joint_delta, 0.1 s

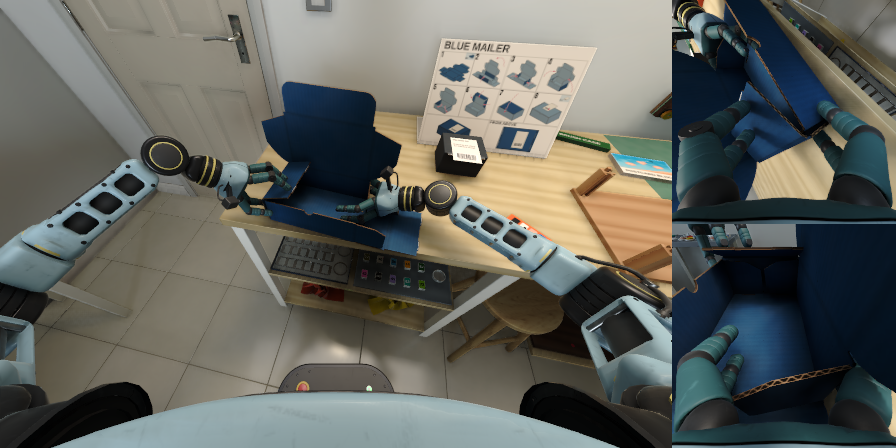R joints 45 46 -59 95 116 -33 28, 541 -37 829, 32 89 -33, 94 -34 1, 96, tips 19 -56 131, 19 56 131, -19 57 131, -19 -56 131. L joints 48 59 -46 105 100 -63 -36, 510 149 874, 23 -70 -67, -27 62 -74, 68, tips 19 42 131, 19 -43 131, -19 -42 131, -19 42 131. Torso joints 574. Base. Head 0 53. Camera 123 0 1267, 60 0 -80, 0 -100 0

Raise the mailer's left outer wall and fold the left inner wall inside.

R497497493498480515487499t500499500i500498500m500500500r500514503 L548472469501437448530499t500500500i500500500m500500500r500500500 T499 B500500500
